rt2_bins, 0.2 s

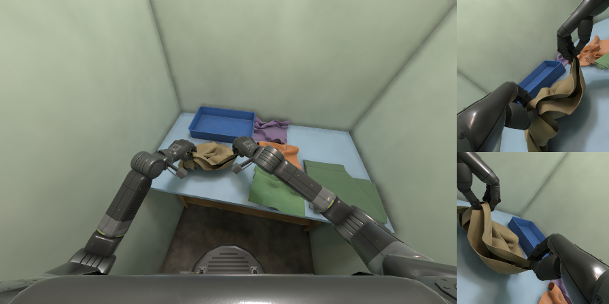R 498 -37 144, 33 17 -93, 83 41 37, 0, tips 11 50 120, 21 52 124, 4 58 127, -12 50 122, -28 51 109. L 481 158 142, 33 -16 -93, -84 40 -37, 0, tips 16 -46 121, 19 -61 126, 3 -57 124, -13 -54 122, -28 -56 109. Base. Head 0 50. Camera 69 1 666, 64 0 -77, 0 -100 0

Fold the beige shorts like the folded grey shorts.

0 129 133 145 134 116 123 255 128 128 128 128 128 128 128 128 128 128 128 128 128 128 128 137 133 144 123 116 125 255 128 127 128 128 128 128 128 128 128 128 128 128 128 128 128 128 128 128 128 128
